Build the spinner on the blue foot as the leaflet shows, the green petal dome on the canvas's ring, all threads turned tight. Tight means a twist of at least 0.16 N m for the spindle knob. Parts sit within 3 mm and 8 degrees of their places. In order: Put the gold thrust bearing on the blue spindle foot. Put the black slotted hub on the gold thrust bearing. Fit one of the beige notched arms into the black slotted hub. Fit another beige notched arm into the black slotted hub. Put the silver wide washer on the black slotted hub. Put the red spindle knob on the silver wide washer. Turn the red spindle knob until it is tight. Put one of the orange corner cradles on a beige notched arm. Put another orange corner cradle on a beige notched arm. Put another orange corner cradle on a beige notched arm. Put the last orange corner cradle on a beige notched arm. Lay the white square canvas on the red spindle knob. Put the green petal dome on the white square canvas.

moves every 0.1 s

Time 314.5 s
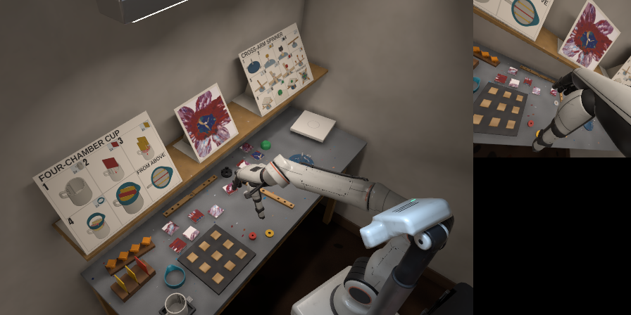C544 R515764471500600500443500582136t521485675i530648677m506649678r482650673l460647646e622684388

R501500500
R500504501
R498512502
R494525505
R490539508
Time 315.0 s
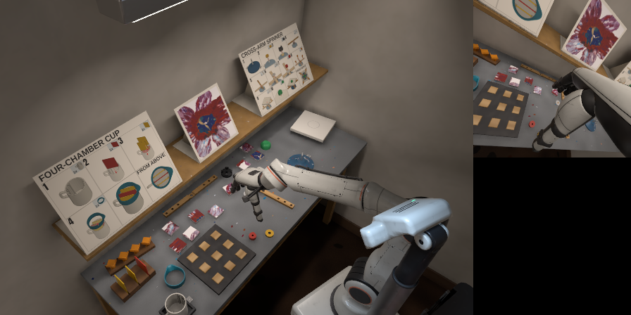C544 R514770472500600500443500582136t521484675i530648677m506649678r482650673l460647646e619683389

R490538509
R493524508
R498498505501499501500
R503472503
R507451501501499501500
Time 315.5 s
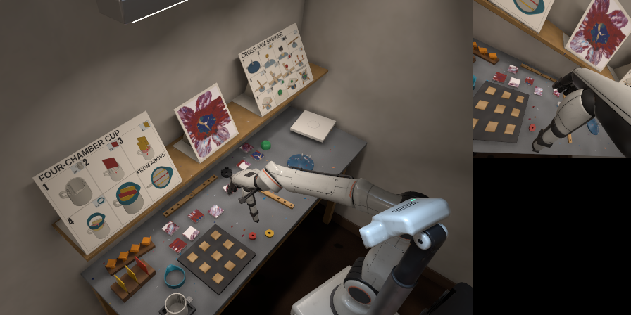C544 R511773475500600500442500582136t521484675i530648677m506649678r482650673l460647646e614682393

R510439501500499500500
R511434501500498500500
R510432501
R510434500499498499500
R510433501
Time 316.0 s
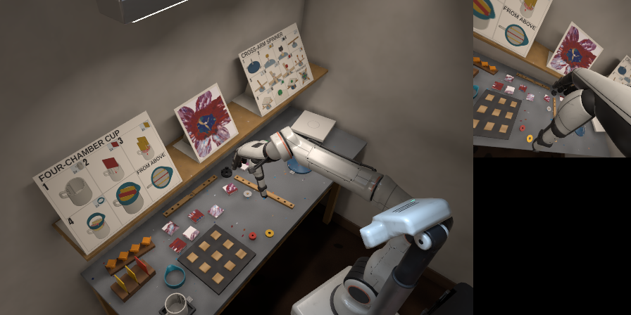C544 R515741476499600500440499580136t521484675i530649677m506649678r482650673l460647646e620683387

R509435501499499499500
R509434501500498499500
R510434501
R510435501499498500500
R509444501
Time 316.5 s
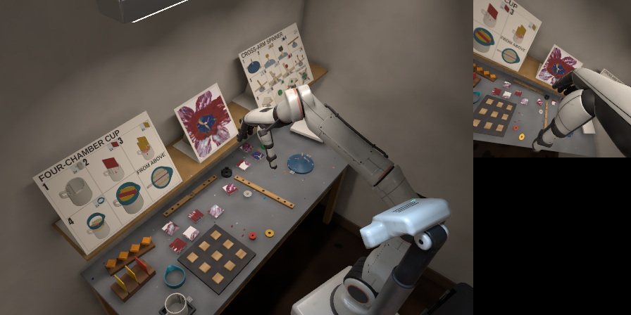C544 R521703476499600500438499578136t521484675i530649677m506649678r482650673l460647646e616683390

R507452501
R505465500500499499500
R504479500
R503489501
hold
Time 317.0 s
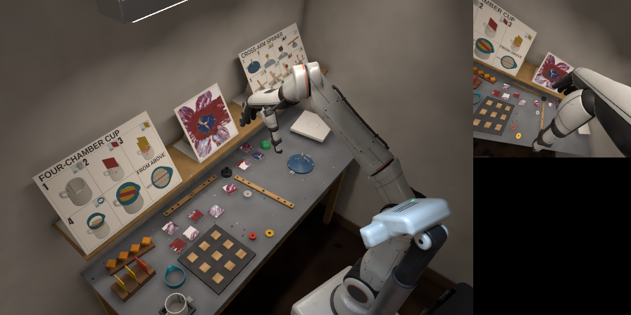C544 R523689476500600500437500578136t521484675i530649677m506649678r482650673l460647646e611682395

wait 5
R502499500
hold
hold
hold
R501500500
R501504500e499505501
R501509500e499510501
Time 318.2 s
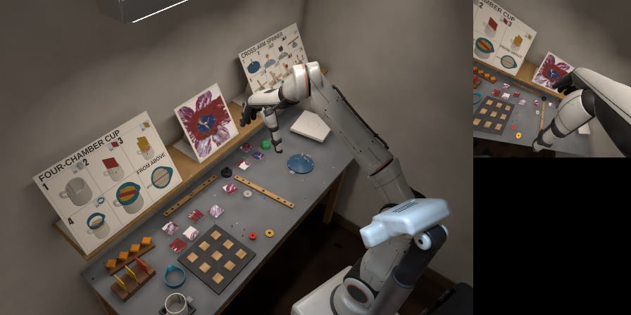C544 R523690476500600500437500578136t521484675i530649677m506649678r482650673l460647646e611683395

R501513500e499514501
R501517500e500518500
R501522500e500521500
R501525500e502522499
R501524500e502521498
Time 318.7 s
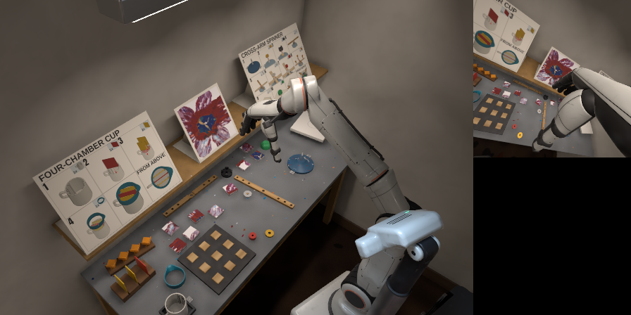C544 R523701476500600500437500578136t521484675i530649677m506649678r482650673l460647646e611693395

R501523499e501520499
R501521499e500521500
R501521500e499521501
R501520500e499521501
R501521500e500521500
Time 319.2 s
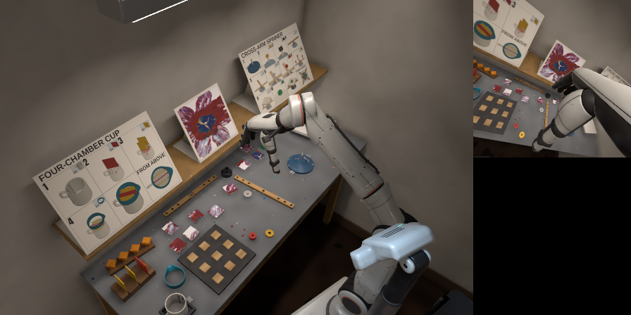C544 R523713476500600500437500578136t521484675i530649677m506649678r482650673l460647646e611705394

R501521500e500521500
R501520500e499521501
R501520500e500521500
R501520500e500520500
R501521500e500520500
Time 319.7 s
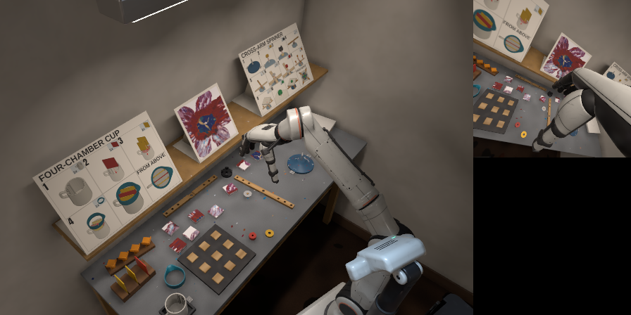C544 R523724476500600500437500578136t521484675i530649677m506649678r482650673l460647646e611716394

R501520500e499521501
R501519500e499521501
R501519500e500520500
R501520500e500520500
R501520500e500520500
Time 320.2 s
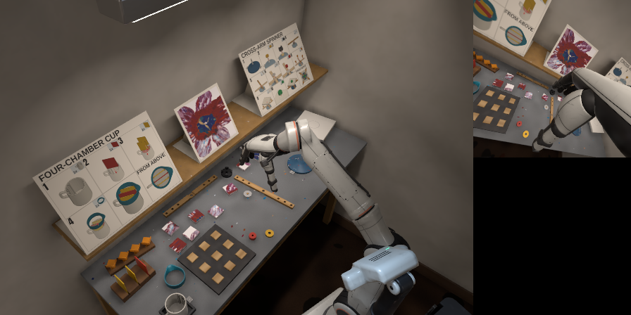C544 R523736476500600500437500578136t521484675i530649677m506649678r482650673l460647646e611728394

R501519500e499520501
R501520500e500521500
R501520500e499521501
R501520500e500521500
R501520500e500521500
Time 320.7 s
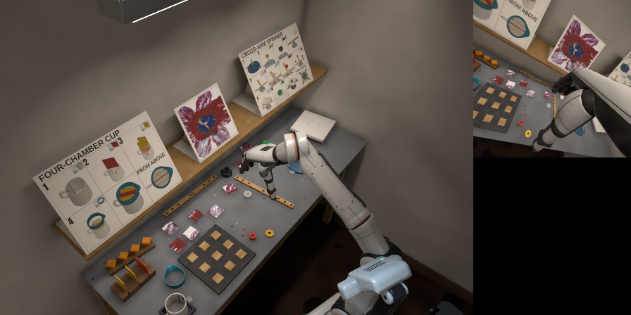C544 R523747476500600500437500578136t521484675i530649677m506649678r482650673l460647646e611739394

R501518500e499520501
R501515500e497520503
R500510500e497515503
R500504500e499507501
hold
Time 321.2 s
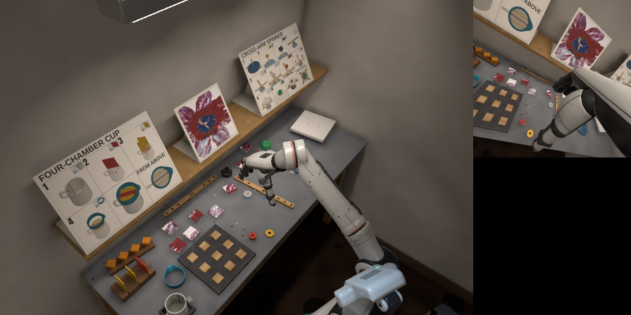C544 R523754476500600500437500578136t521484675i530649677m506649678r482650673l460647646e610748395

hold
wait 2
Rm500498500
Ri497500500m500479499r500489502l500498501
Ri494500500m501435478r500447494l502472509
Ri493500499m502425450r502413457l508428497
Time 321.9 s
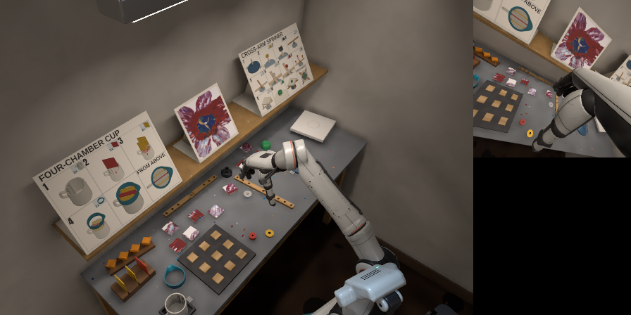C544 R523754476500600500437500578135t521484675i528648677m506633677r482641674l460644647e610747395

Ri495500499m503445435r504429429l510414458
Rm502479454r502469434l506446433
R501500500r501496467l502484451
Rm500499494l499502478
Rr500500497l500501495
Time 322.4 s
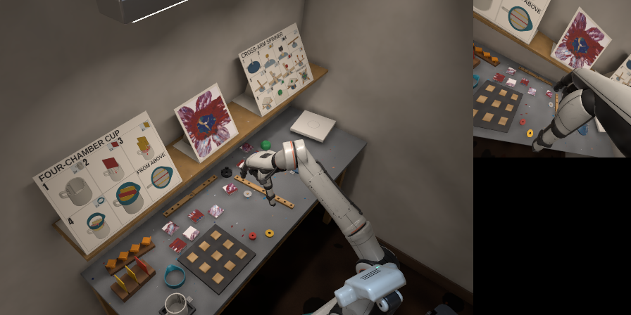C544 R523754476500600500437500578099t521484675i522648676m509562607r485557596l469554589e611747395

Rl501501496
hold
hold
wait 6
R502505500t500502501i500491502
R503512501t500507501i500485502
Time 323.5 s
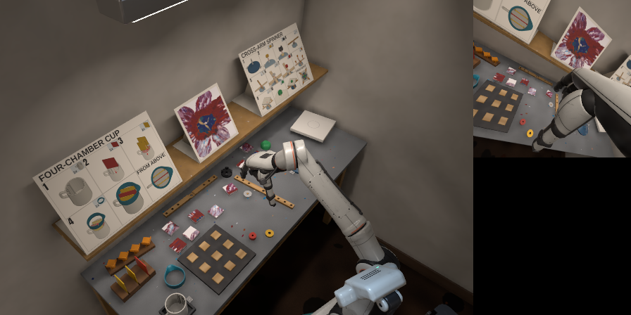C544 R523754476500600500437500578099t521484675i522648676m509562606r485557594l470555585e611747395

R505523503500501500500t500512501i500483501
R508534504t500513501i500487500
R510547506500501500500i500487500
R512555507500502501500i500486500
R513562507t500503498i500487497
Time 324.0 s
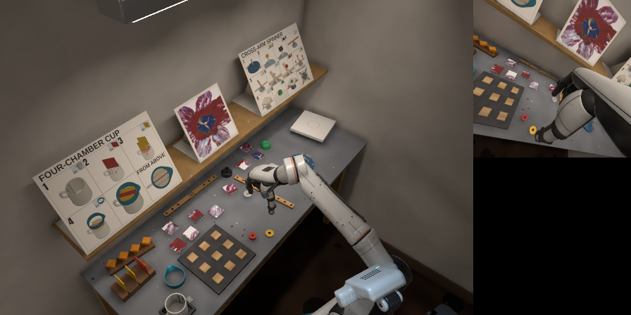C544 R527776479500600499438501579069t522500677i522619678m509562606r485557594l470555585e618748387

R513563507501502500500t500509499i500488489
R513563507501503500500t500511500i501488481
R514565508t500513500i501492486
R517569510500502500500t500512499i501497491
R520574512500503500500t500511495i501499496
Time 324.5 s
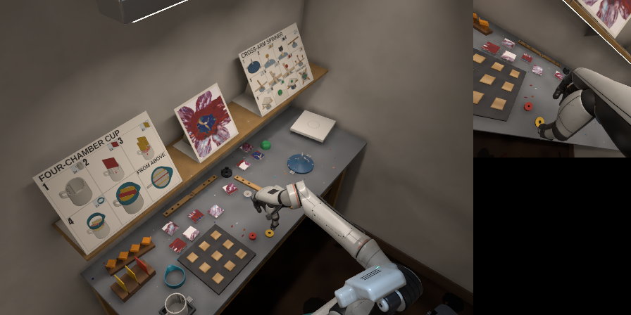C544 R533808483500600499441500580046t522514677i523602659m509562606r485557594l470555585e622750380

R521571513t500510490i500499498
R520560512501502500500t501511482
R514539508t501511490i500498500
R507520503t500508503i501493498m500500497r500501497l501501497
R502507501t499497503i500501500m500501500r501500500l501500500
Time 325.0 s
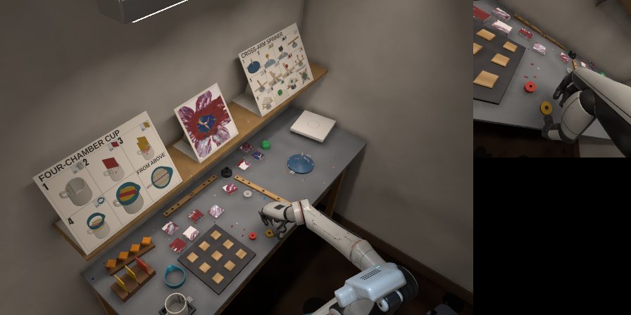C544 R542839489500600499443501582025t523534663i524598656m509562605r486557593l470556584e619749381

Rt500499492m500500501r500500501l500500501
Rt500498491i499504501
Rt501500493
hold
hold
R500500500
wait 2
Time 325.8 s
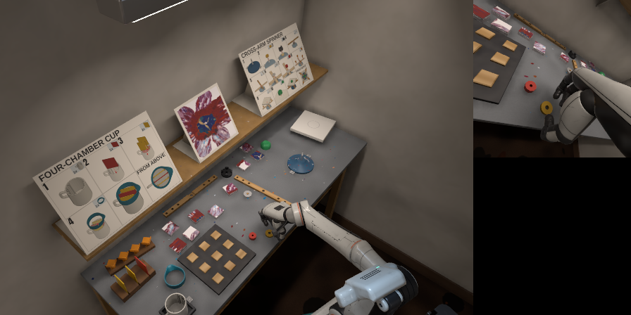C544 R542840489500600499443501582028t523532655i523601656m509562606r486557594l469555585e619749381

R500504501
R500509501
R500513501
R500514500501501501500
R500513500
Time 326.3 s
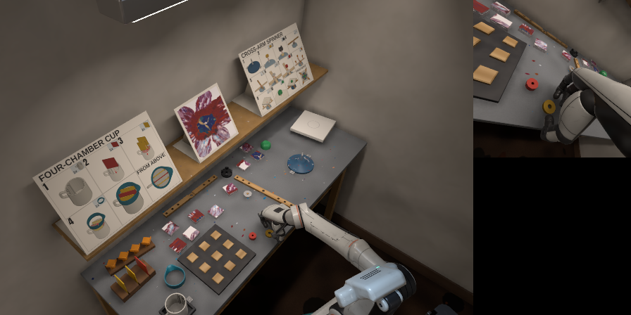C544 R542845489500600500444500583028t523532655i523601656m509562606r486557594l469555585e618749382

R500510500
R500505501
R501502500
hold
hold
Rt500502500i500498501
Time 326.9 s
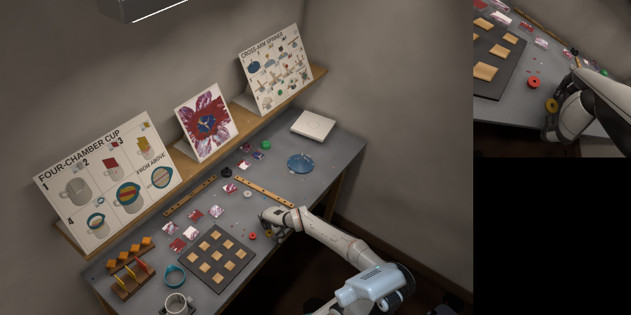C544 R542847489499600500444499583028t523532655i523601656m509562606r486557594l469555585e618749383

Rt500504500i500496501
hold
Rt501506500i501495500
Ri501495500
Ri501495500
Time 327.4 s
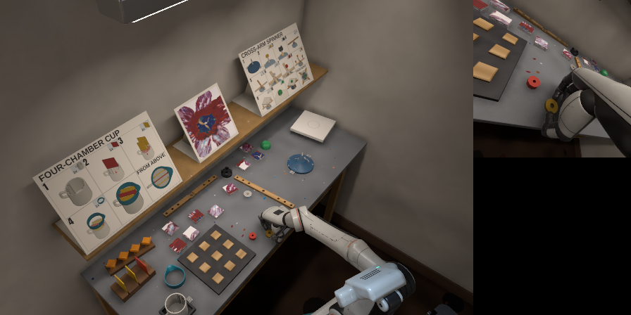C544 R542847489499600501444499583018t524539655i524595656m509562606r486557594l469555585e618749383

Rt500499500i499500500
Rt500500499i500498499m500500499r500500499l501500499
Rt500503498i500495498m500500496r500500496l501501496
Rt500506498i501493498m500499495
Rm500500495r500500496l501501496
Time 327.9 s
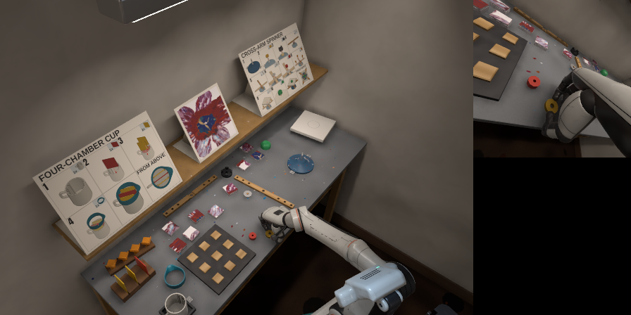C544 R542847489499600500444499583016t524539654i524593655m509561601r486557590l470556581e618749383

Rt501507498i501493498m500500495r500500496l501501496
Rt501507498m500500496r500501496
Rm500500496r500501496l500501497
Rt501507498m501500496r500501496l500501497
R500500500m501500496r500501496l500501497
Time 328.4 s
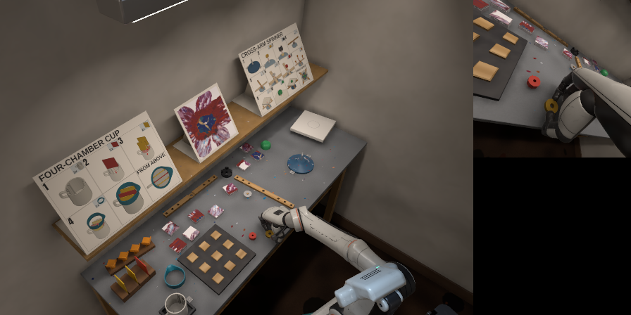C544 R542847489499600500444499583015t524540654i524593655m509561594r486558584l469558576e618749383

R500498500m500500496r500501496l500501497
R500496500
R500492500t500507498i501492498m500502498r499502498l500501498
R500491500
R500491501t500508498m500502498r499502499
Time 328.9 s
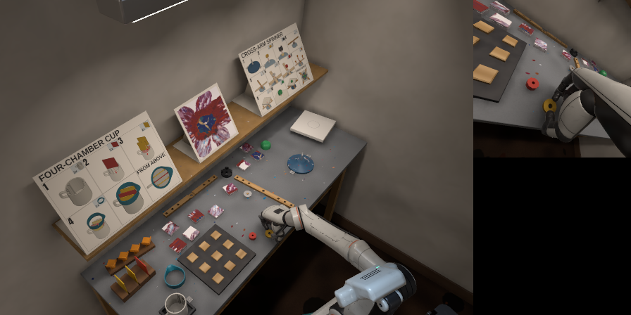C544 R542845489499600500444499583015t524541654i525591656m509563590r486560580l469560573e618749382

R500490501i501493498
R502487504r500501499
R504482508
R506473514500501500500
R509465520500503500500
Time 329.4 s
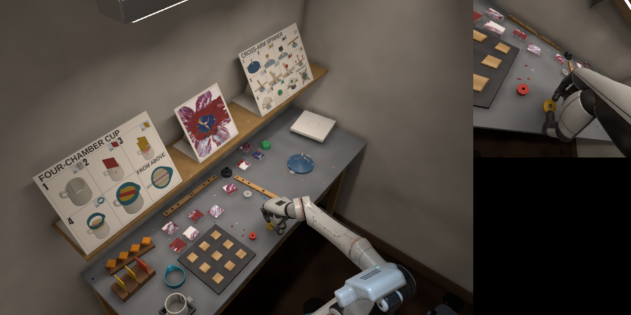C544 R543836493499600501445499583015t524541655i525590656m509564589r486561579l469560572e618749382

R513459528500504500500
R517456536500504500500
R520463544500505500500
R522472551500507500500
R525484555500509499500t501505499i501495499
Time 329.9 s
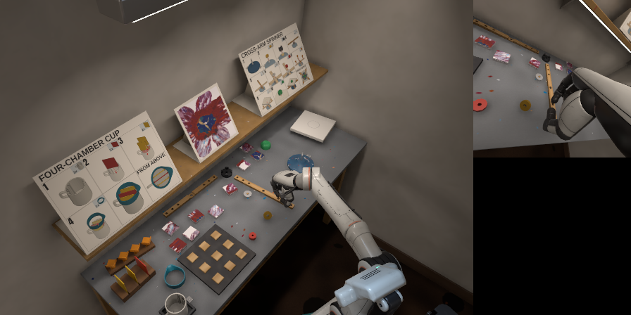C544 R553815517499600500454499589004t525548652i526584654m509564589r486561579l469560572e611748391

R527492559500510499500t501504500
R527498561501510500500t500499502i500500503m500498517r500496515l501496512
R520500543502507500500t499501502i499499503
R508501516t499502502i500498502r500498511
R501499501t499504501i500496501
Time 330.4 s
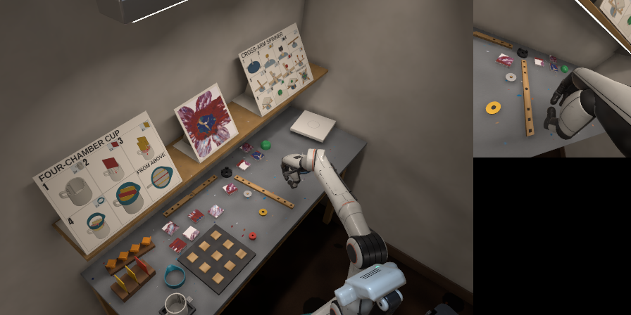C544 R562814538498600499465500594000t524552655i526581657m509562605r486557594l469556584e606748409

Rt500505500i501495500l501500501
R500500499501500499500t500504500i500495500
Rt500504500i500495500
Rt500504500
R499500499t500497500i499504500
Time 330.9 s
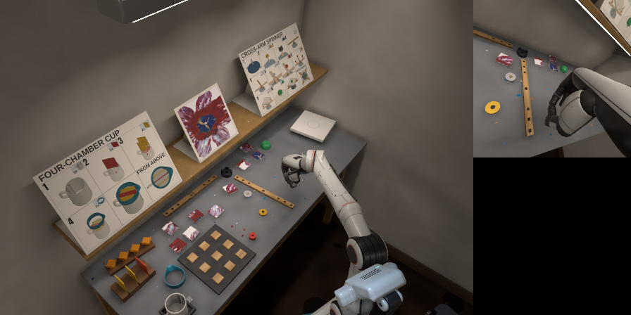C544 R562814538499600501465499594000t524557655i526576658m509562605r486557594l470556585e606748409

R494502494t500491500i499510499
R486505488t500485501i498514499
R472511479500501500500t500483501i499514499
R460520470t499484501i498515500
R457529467500501499500t499491500
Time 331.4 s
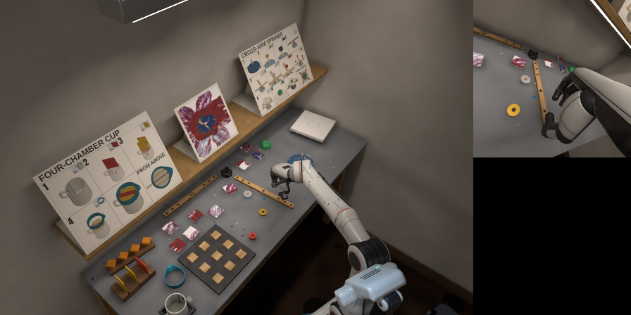C544 R548821528500600501466499594023t524535656i524597656m509562606r486557594l470556585e606748404

R461534470t500495500i499506500
R470537477t500499499
R481534485499500501500t500499499
R489525491
R494515495
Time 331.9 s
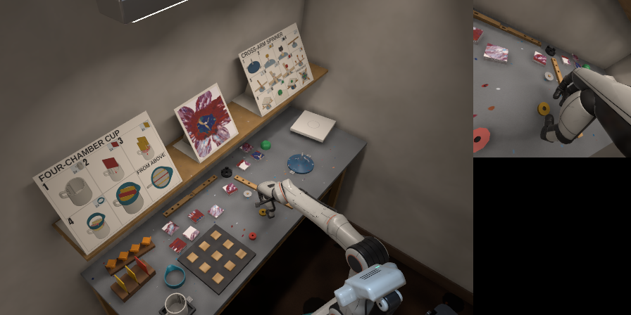C544 R536838518500600500467500594028t523532655i523601656m509562606r486557594l470556585e605748404

R498506498
hold
hold
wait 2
R501499499
R502499499
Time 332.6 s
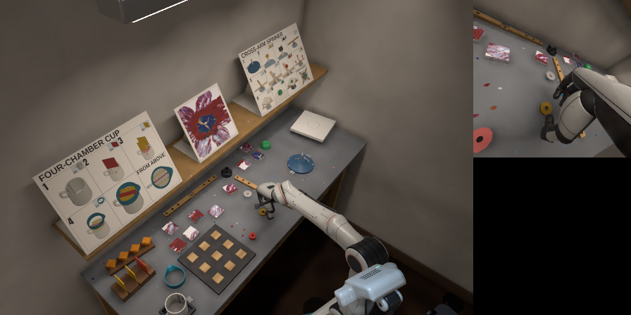C544 R536839518500600500467500594028t523532655i523601656m509562606r486557594l470556585e605748404

hold
hold
hold
R500504500
R500509500
R500514500
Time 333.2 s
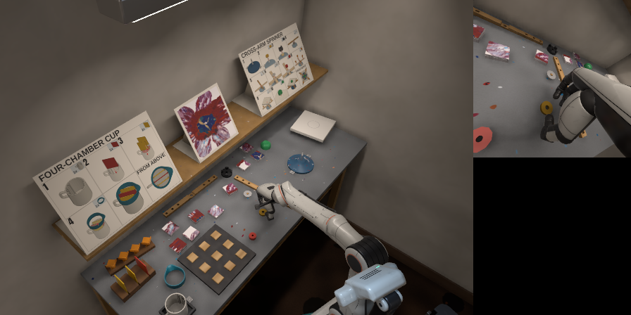C544 R536840518500600500467500594028t523532655i523601656m509562606r486557594l470556585e604748404

R500515500
R500514500
R500510500
R500506500
hold
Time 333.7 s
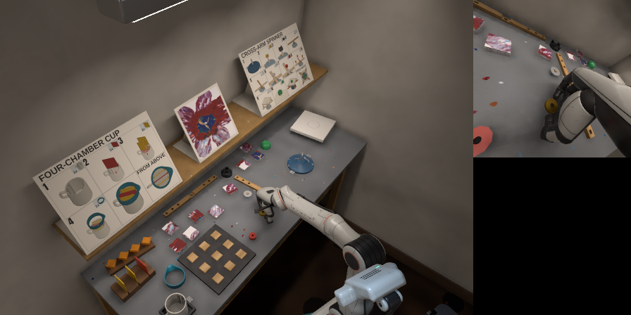C544 R535847518500600500467500594028t523532655i523600656m509562606r486557594l470556585e603748406

hold
Rt501505500i500498501
Rt501508500i500496501
hold
Ri500496501
Ri501495501
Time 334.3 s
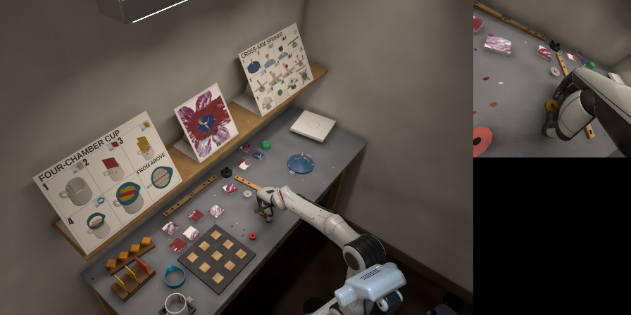C544 R535847518500600500467500594019t524539655i524597656m509562606r486557594l470556585e603748406

Rt500501500
Rt500502500i500495500
Rt500499499i500499499
Rt500502498i500496498m500500497r500500497l500500498
Rt500506497i501494497m500499495r500500496l501500496
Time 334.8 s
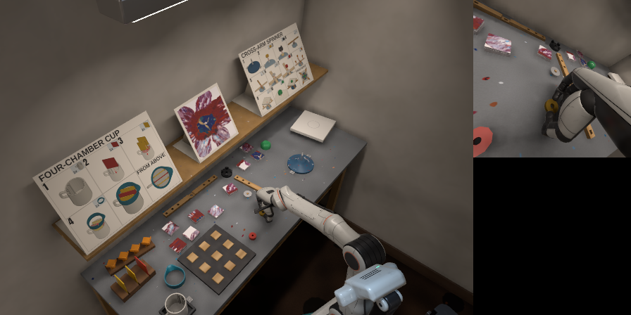C544 R535847518500600500467500594016t524540654i524592655m509562604r486557592l470556583e603748406

Ri501493498r500500496
Rt501507498i501493498m500500495r500500496l501501496
Ri501493499m500500495r500500496l501501496
Rt501507498m500500496r500501496
Rm500500496r500501496l500501497
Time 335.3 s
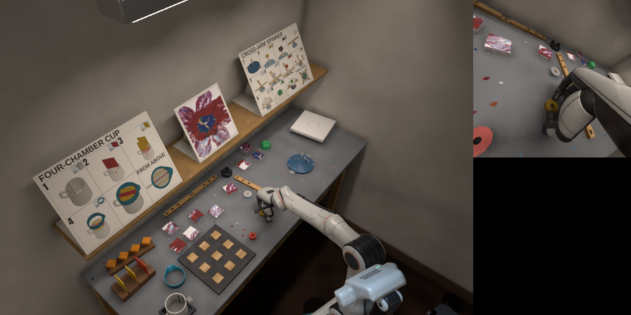C544 R535847518500600500467500594014t524541654i525591656m509561597r486557586l470557578e603748406

Rm500500496r500501496l500501497
R501498499m500500496r500501496l500501497
R501496499m500501496r500501497l500501497
R501492500t501508498i501492498r499501497
R501490500
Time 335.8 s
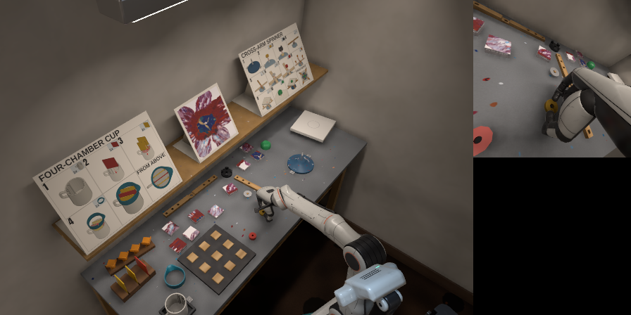C544 R536845518500600500467500594015t524541654i524591656m509562590r486558580l469559573e604748406

R501489500t501509497i501492497m500502499r499502499l500501499
R502489501
R504484505500501500500
R506478509r500502499
R510469515500501500500
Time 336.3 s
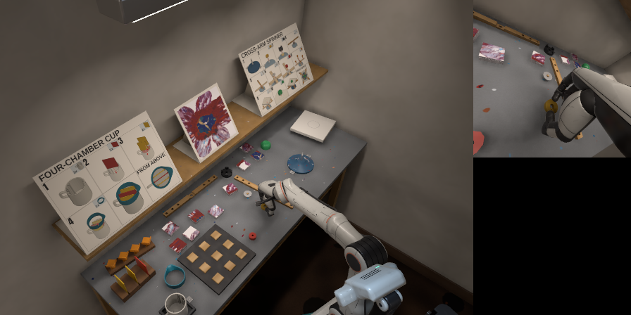C544 R537837521500600500468500595016t524541655i524591656m509564589r486561580l469560572e604748405

R514461521
R520455529500502500500
R525456537500503500500
R530466544500504500500
R534476550500505500500
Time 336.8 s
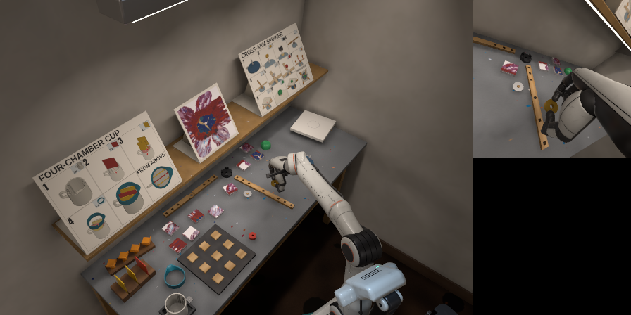C544 R550816541499600499473500596016t524541655i524591656m509564589r486561579l469560572e603749412

R537487555501506500500
R539495557501507500500
R540500559501507500500
R541502561501507500500
R542507561502506499500
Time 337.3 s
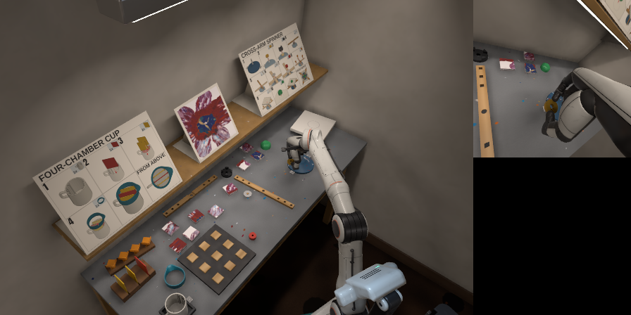C544 R569814570499600498483501599016t524541655i524591656m509564589r486561579l469560572e601758438

R540511557502506499500
R536513553502506500500
R531515547502504500500
R522513533502503499500
R513508519
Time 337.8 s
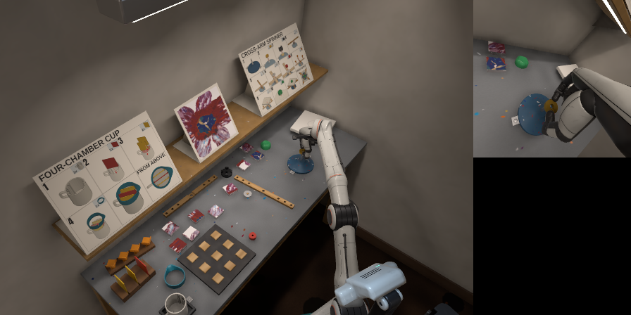C544 R587822597499600498491502600016t524541655i524591656m509564589r486561579l469560572e604779464

R504501507
R500500502
R499499500
hold
R500498499501500500500
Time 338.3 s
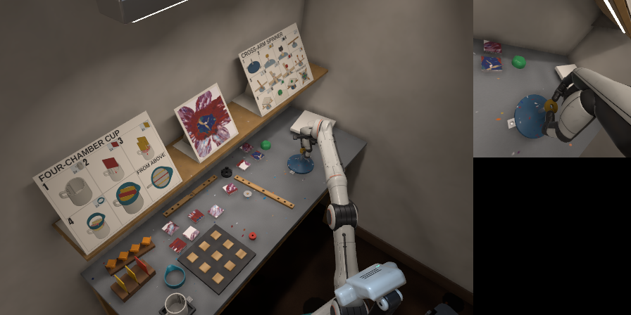C544 R588823599500600500492500600016t524541655i524591656m509564589r486561579l469560572e604781466

hold
hold
R498501499502500501500
R497503499502500502500
R498505499
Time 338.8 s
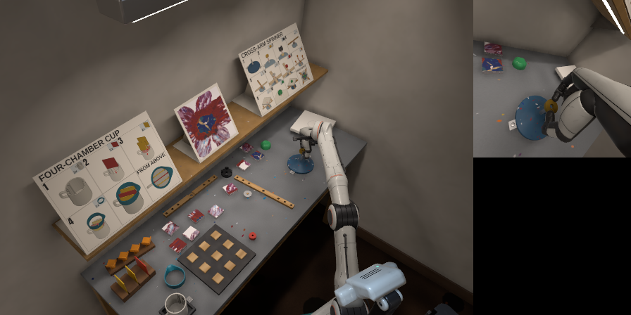C544 R587824599498600502492498600016t524541655i524591656m509564589r486561579l469560572e605779464

R500506499501500501500
R500507499
R500507499
R500509499
R500509499
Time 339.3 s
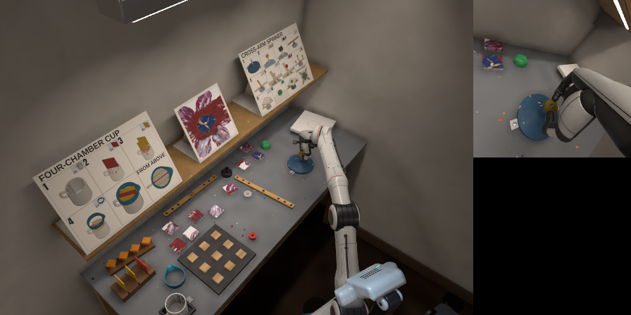C544 R587829599498600502492497600016t524541655i524591656m509564589r486561579l469560572e605777463

R500509499
R499511499
R499513499
R500514499
R500512499
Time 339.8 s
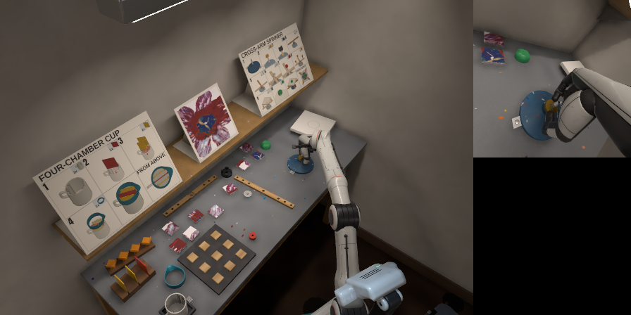C544 R587836599497600502492498600015t524541655i524591656m509564589r486561579l469560572e605777462

R500508499
hold
Rt502508498
hold
hold
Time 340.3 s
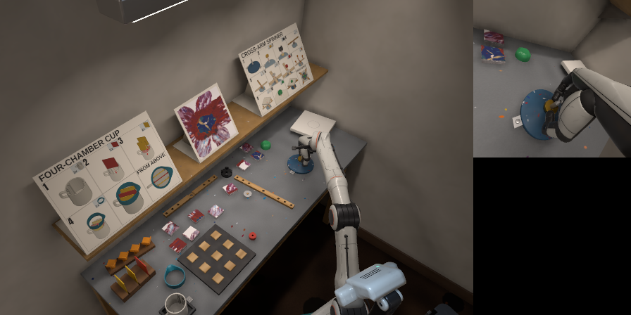C544 R587837599497600502492497600016t524541655i524591656m509564589r486561579l469560572e605776462

Rt501505499i501495498
Rt500501500i500499500
Rt500499500i500501500
Rt500498500i500502500
Rt500497500i500502500
Rt500497500i500503500
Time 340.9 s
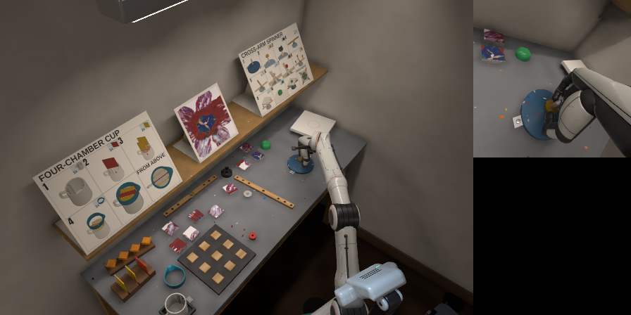C544 R587838599497600502492498600019t524538654i524593657m509564589r486561579l469560572e605777462

Rt499493501i499507500m500499504r500499502l500499502
Rt499494500i499507499m500499508r501495505l501496504
Ri499505500m500499508r500499507l500498506
Rt500499500m500500508r500499505l502497506
Rm500499507r500499503l501499507
